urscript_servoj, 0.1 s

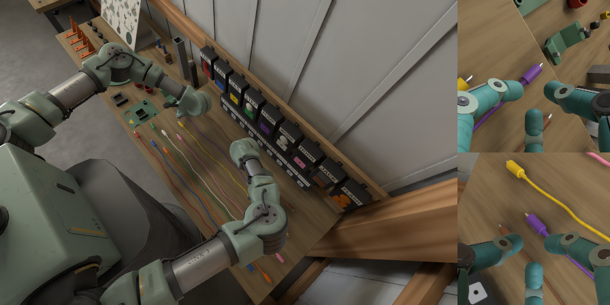R joints 86 18 -117 80 111 -118 12, 550 -254 65, 5 -64 -76, -7 76 -65, 24, tips 0 -20 147, 17 10 146, -17 10 146. L joints 84 24 -114 82 110 -122 14, 538 292 61, 0 64 -77, 1 77 64, 24, tips 0 20 147, 17 -10 146, -17 -10 147. Torso joints 418. Base. Camera 298 -285 894, 28 30 -91, 76 -65 2
servoj([1.4968, 0.3171, -2.0491, 1.3989, 1.9317, -2.0677, 0.2122]) # right
rq_move(212) # right
set_thumb([0.000, -0.020, 0.147]) # right
set_index([0.017, 0.010, 0.146]) # right
set_middle([-0.017, 0.010, 0.146]) # right
servoj([1.4634, 0.4138, -1.9930, 1.4272, 1.9267, -2.1212, 0.2499]) # left
rq_move(213) # left
set_thumb([0.000, 0.020, 0.147]) # left
set_index([0.017, -0.010, 0.146]) # left
set_middle([-0.017, -0.010, 0.147]) # left
set_torso([0.418])
set_base([0.000, 0.000, 0.0000])

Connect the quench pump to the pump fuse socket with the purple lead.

servoj([1.4547, 0.3309, -2.0379, 1.3773, 1.8687, -2.0323, 0.1760]) # right
set_thumb([0.000, -0.020, 0.146]) # right
set_middle([-0.018, 0.010, 0.146]) # right
servoj([1.4281, 0.4218, -1.9839, 1.4065, 1.8728, -2.0934, 0.2237]) # left
rq_move(212) # left
set_index([0.018, -0.010, 0.146]) # left
set_middle([-0.018, -0.010, 0.146]) # left
